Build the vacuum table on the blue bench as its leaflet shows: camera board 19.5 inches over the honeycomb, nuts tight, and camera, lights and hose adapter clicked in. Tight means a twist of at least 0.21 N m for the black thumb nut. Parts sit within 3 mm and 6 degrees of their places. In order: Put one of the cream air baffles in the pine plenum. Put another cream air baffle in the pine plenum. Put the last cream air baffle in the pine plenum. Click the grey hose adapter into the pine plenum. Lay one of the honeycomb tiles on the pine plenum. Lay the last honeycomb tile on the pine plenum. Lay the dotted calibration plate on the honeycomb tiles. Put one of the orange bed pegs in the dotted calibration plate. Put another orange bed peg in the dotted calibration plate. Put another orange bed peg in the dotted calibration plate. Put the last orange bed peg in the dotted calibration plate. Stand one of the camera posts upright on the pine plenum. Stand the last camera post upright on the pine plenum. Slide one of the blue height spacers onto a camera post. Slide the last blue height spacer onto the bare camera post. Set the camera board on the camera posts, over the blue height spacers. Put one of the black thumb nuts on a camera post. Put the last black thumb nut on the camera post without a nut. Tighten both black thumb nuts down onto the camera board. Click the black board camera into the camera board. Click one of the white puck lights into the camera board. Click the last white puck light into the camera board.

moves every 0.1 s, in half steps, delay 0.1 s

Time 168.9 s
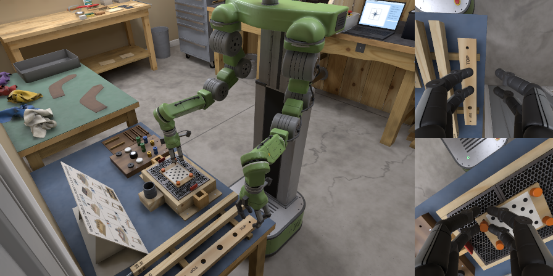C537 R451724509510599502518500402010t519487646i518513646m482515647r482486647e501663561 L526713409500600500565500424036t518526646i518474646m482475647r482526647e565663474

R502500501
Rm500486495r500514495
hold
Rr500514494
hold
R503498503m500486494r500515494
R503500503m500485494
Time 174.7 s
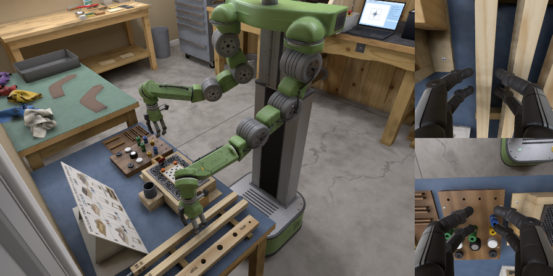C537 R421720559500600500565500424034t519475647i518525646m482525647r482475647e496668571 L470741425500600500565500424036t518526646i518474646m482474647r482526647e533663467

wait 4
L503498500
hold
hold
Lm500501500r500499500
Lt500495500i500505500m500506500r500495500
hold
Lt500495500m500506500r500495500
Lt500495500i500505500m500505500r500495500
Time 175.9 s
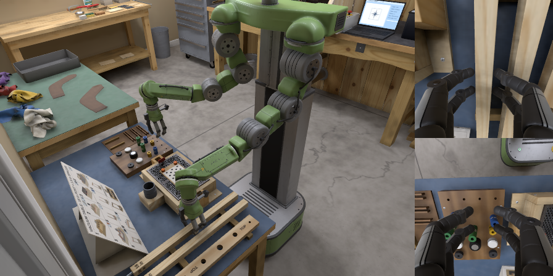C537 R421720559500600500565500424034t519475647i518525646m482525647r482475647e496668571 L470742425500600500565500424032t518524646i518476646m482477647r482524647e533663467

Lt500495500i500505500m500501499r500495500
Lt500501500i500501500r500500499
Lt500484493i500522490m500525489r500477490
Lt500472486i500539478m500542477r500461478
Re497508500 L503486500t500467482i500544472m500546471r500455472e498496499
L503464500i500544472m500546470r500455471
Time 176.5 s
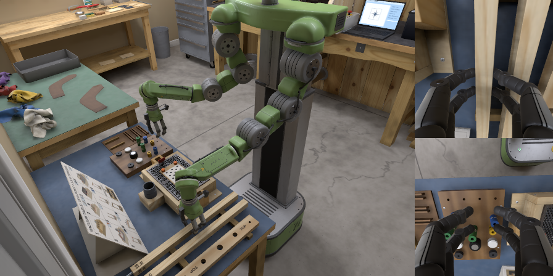C537 R421720559500600500565500424034t519475647i518525646m482525647r482475647e496668571 L470742425500600500565500424022t518519646i518481646m482481646r482519646e533663467

L502442501497500503500t500468482i500543473m500545471r500456472
L502426501495500506500t500469483r500457473e517494511
L500416500490500512500m500545472e526502518
L500406500482500519500e539510528
L500404500477500525500
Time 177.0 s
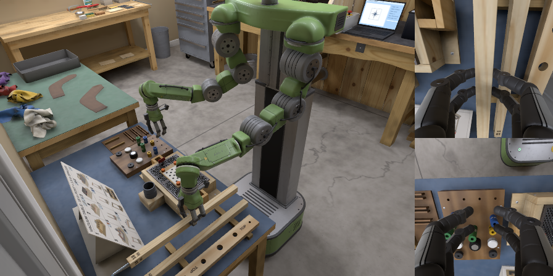C537 R421720559500600500565499424034t519475647i518525646m482525647r482475647e496668571 L470726425495600496565500424021t519518646i518481646m482482646r482519646e538662471

L499404502477502528500
L497408507477506528500
L493414515479510527500
L490426522482514526500
L486436530483520525500
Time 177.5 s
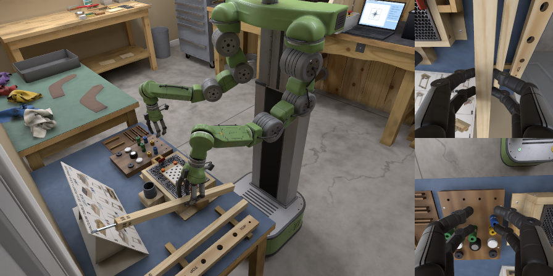C537 R421720559500600500565500424034t519475647i518525646m482525647r482475647e496668571 L468701426470592476561500421021t519518646i518481646m482482646r482519646e550666480

L484446536485524522500
L483452540488528521500
L483458543491530521500
L483462543491530521500
L483462543491528521500
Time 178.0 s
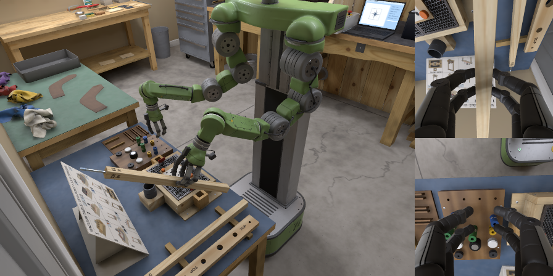C537 R421720559500600500565500424034t519475647i518525646m482525647r482475647e496668571 L463687436445580475541500409021t519518646i518481646m482482646r482519646e558669486

L483462543494528521500
L485462542495530522500
L483460540497530523500
L483462540498530522500
L482460542498530522500
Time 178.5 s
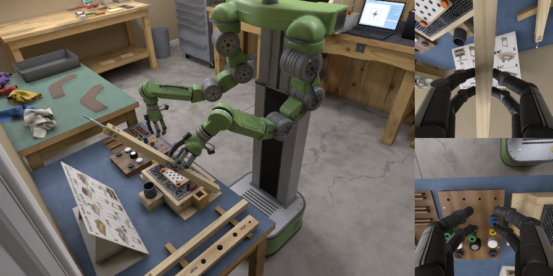C537 R421720559500600500565500424034t519475647i518525646m482525647r482475647e496668571 L457676448425566489515500401021t519518646i518481646m482482646r482519646e562672489

L482460542500528523500
L482462542501528524500
L481464543502530522500
L478464546504530521500
L472470554508530519500
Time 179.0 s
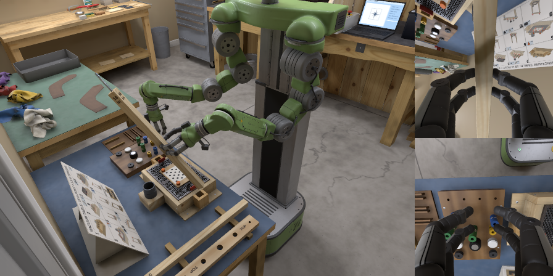C537 R421720559500600500565500424034t519475647i518525646m482525647r482475647e496668571 L450666460413549511487500401021t519518646i518481646m482482646r482519646e562673488

L463474562509532518500
L455482572512532514500
L449488580513530513500
L445496581514528508500
L442500585512528504500
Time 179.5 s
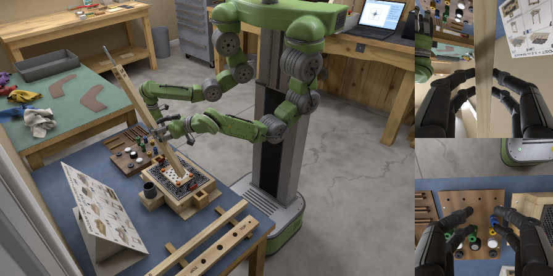C537 R421720559500600500565500424034t519475647i518525646m482525647r482475647e496668571 L439660479415533540459504409021t519518646i518481646m482482646r482519646e554673486

L442504585512526502500
L441506583513524500500
L441508583513524500500
L442508585511522499500
L444510583512522497500
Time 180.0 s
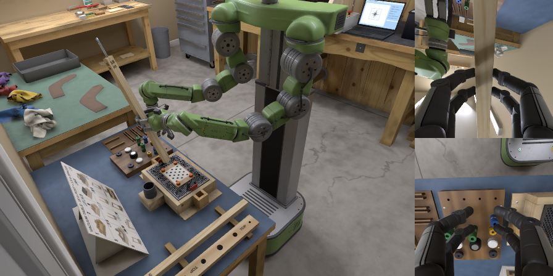C537 R421720559500600500565500424034t519475647i518525646m482525647r482475647e496668571 L422661503427525563438513423021t519518646i518481646m482482646r482519646e538668485

L443512580512522497500
L457526563508516499500
L477546538504510498500
L492552517
L501540506
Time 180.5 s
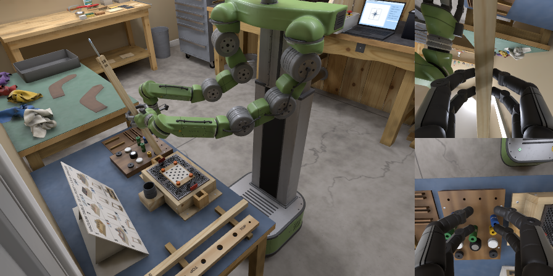C537 R420720559500600500565500424034t519475647i518525646m482525647r482475647e496668571 L409668521440520577426521436021t519518646i518481646m482482646r482519646e523662488

L504524501
hold
L503500500
hold
Lm500544473
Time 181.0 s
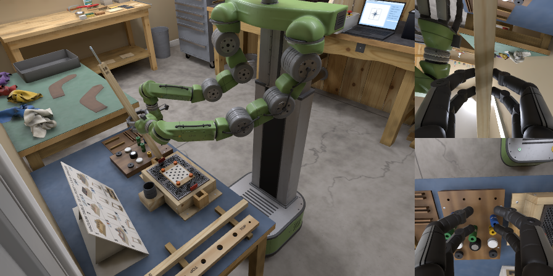C537 R421720559500600500565500424034t519475647i518525646m482525647r482475647e496668571 L409674522440521577426521436021t519518646i518481646m482482646r482519646e523663488

L504498501500502503500
L503502503502504504500
L502508501
L502510501
L500508500
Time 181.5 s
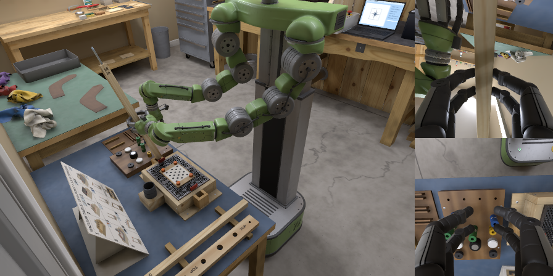C537 R421720559500600500565500424034t519475647i518525646m482525647r482475647e496668571 L409675522441519578424520438021t519518646i518481646m482482646r482519646e522663488

L497506500
L494502501
L492498501
L494498501500500503500
L500498500501500506500
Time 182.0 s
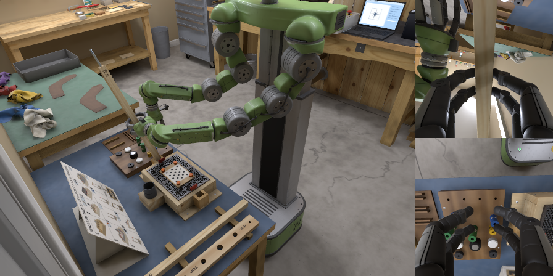C537 R421720559500600500565500424034t519475647i518525646m482525647r482475647e496668571 L407677522441519578424521438021t519518646i518481646m482482646r482519646e520662488

L508496499501500508500
L517496498500498513500i500544472m500544472r500456472
L527496498500498516500
L535496498502498517500
L538500497502498520500
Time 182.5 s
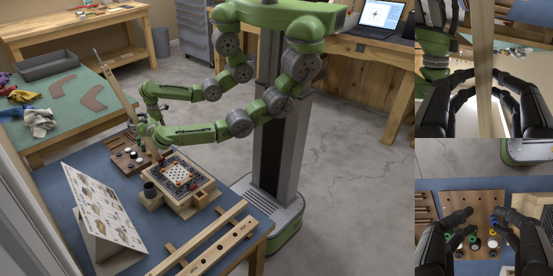C537 R421720559500600500565499424034t519475647i518525646m482525647r482475647e496668571 L409677522439515578424515437021t519518645i518481645m482482646r482519646e523666488

L538502497501500521500t499469483m500545471r500455471
L541504497502500520500
L541504497502500520500
L538504497501500518500
L535502498500500516500
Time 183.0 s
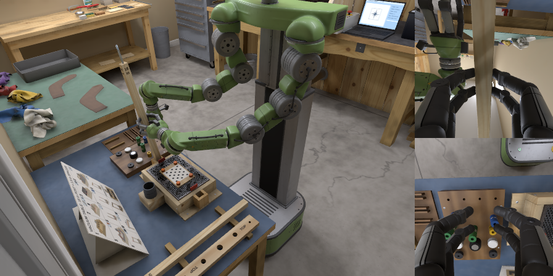C537 R421720559500600499565499424034t519475647i518525646m482525647r482475647e496668571 L419678521437504577423504436021t518518645i518481646m482482646r482519646e535675489

L525502497501500511500
hold
hold
L503498500
L507508501
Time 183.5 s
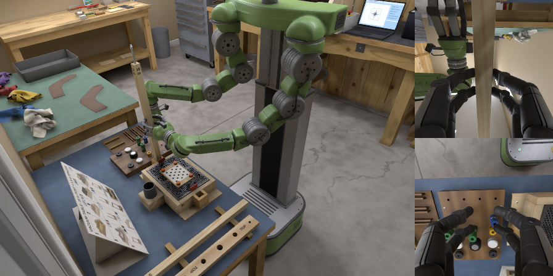C537 R421720559500600500565500424034t519475647i518525646m482525647r482475647e496668571 L424679521436499577423499436021t518518645i518481646m482482646r482519646e539678490

L510520500
L508528499
L506532499
L503532500
L503530500i500544471
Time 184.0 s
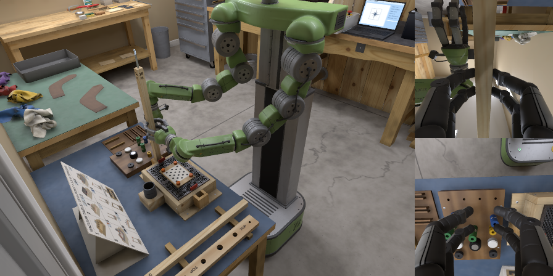C537 R421720559500600500565500424034t519475647i518525646m482525647r482475647e496668571 L425685521436499577423499436021t518518645i518481646m482482646r482519646e540679490

L503520500
L503514500
L503506500
hold
hold
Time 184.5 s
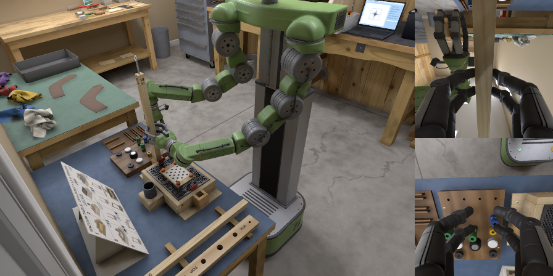C537 R421720559500600500565500424034t519475647i518525646m482525647r482475647e496668571 L425690521436499577423499436021t518518645i518481646m482482646r482519646e539679490

hold
Lt500483493i500525489m500526489r500475489
Lt501500500i500501500m500501500r500499500
Lt500501500i500499500m500499500r500501500
Lt500501500i500499500m500499500r500501500
Lt500501500i500499500m500499500r500501500
Lt500502500i500499500m500499500r500502500
Lt500506500i500495500m500494499r500506500
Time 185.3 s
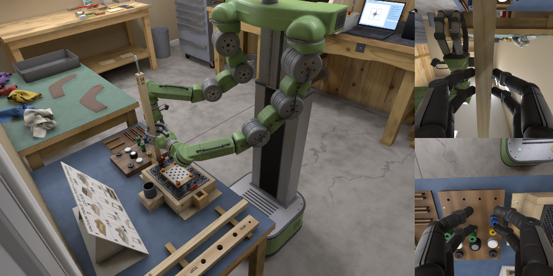C537 R421720559500600500565500424034t519475647i518525646m482525647r482475647e496668571 L425690521436499577423499436026t518521646i518478646m482479647r482521646e539679490

Lt500507500i500495500m500493499
Lt500504500m500495499
Lm500498500
hold
hold
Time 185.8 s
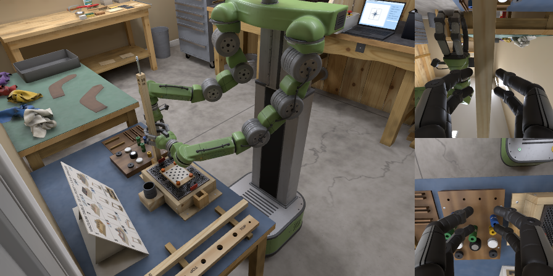C537 R421720559500600500565500424034t519475647i518525646m482525647r482475647e496668571 L425690521436499577423499436038t518527646i518473646m482473646r482527646e539679490

hold
L518500481t500499500i500502500m500502500r500497500
L534500461t500493499i500511498m500511498r500489498
R503498500 L545500447498498499500t500499500i500503499m500503499r500497499
L550498438494494495500t500492498i500512497m500512497r500488497
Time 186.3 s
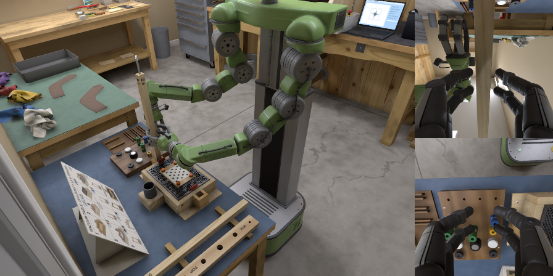C537 R420720559500600499565499424034t519475647i518525646m482525647r482475647e496668571 L428691517436499577423499436034t518525646i518475646m482475646r482524646e542681489

L554502423486480486500t500503501i500495501m500495501r500505501
L557504407478468477500t500503501m500495502
L557506400475460470500i500492502r500508502
L554506397475456464500
L553506396476454460500
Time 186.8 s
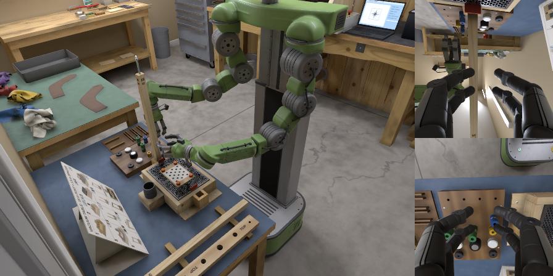C537 R421720559500600499565499424034t519475647i518525646m482525647r482475647e496668571 L442693494423522560439499421034t518525646i518476646m482476646r482524646e560684490

L553508396479452460500
L553508396483452458500
L551508395487452456500
L551508395489454453500
L550508394493454451500
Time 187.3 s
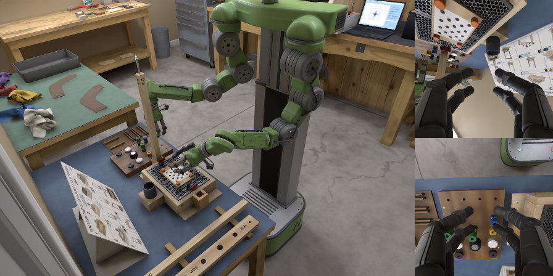C537 R421720559500600500565499424034t519475647i518525646m482525647r482475647e496668571 L456697464422560518478500402036t518526646i518474646m482475647r482526646e568681492

L550508394498452452500
L548508392502452453500
L548508392506452454500
L548510392509452453500
L545524403512454456500
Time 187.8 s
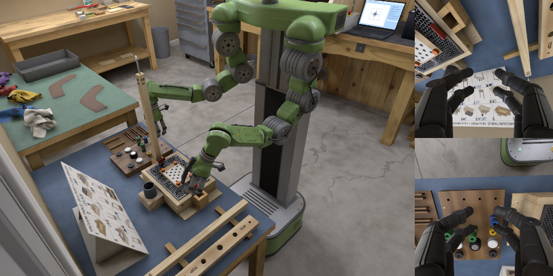C537 R421720559500600500565500424034t519475647i518525646m482525647r482475647e496668571 L471700434454588491522501402036t518526646i518474646m482475647r482526646e558672483

L536542416514458460500
Re498502499 L526564442515464466500e453460450
L515580466514470473500
L507586485512476479500
L503582497510480485500
